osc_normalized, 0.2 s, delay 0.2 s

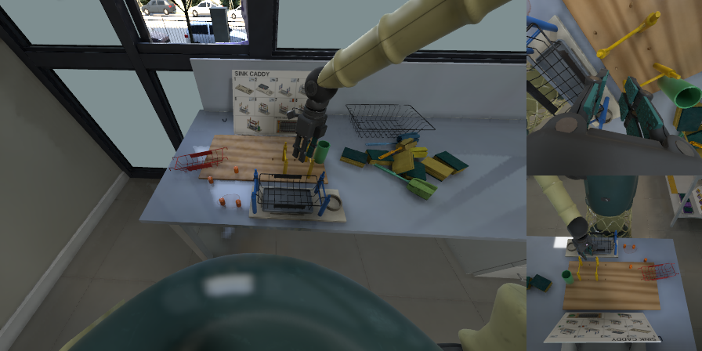R 615 -51 147, -4 3 -100, 74 -67 -5, 30. Camera 126 12 575, 64 11 -76, 16 -99 0

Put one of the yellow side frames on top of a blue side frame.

[0.064, -0.047, -0.001, -0.014, -0.012, -0.223, 0.46]
